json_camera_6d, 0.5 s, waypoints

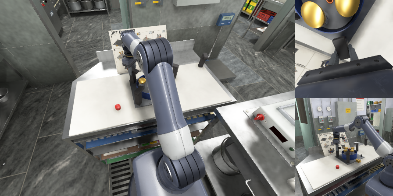R -99 -174 807, -1 61 79, -52 67 -53, 30. Base. Head -14 52. Camera 647, 0 -61 -79
{"arm": {"position": [-0.099, -0.174, 0.807], "rotation": [0.856, 0.412, -0.311, -0.516, 0.675, -0.528], "gripper": 0.030}, "base": [0.000, 0.000, 0.000], "head": [-0.244, 0.909]}

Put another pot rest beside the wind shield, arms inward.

{"arm": {"position": [-0.099, -0.174, 0.807], "rotation": [0.856, 0.412, -0.312, -0.516, 0.674, -0.528], "gripper": 0.040}, "base": [0.000, 0.000, 0.000], "head": [-0.243, 0.908]}
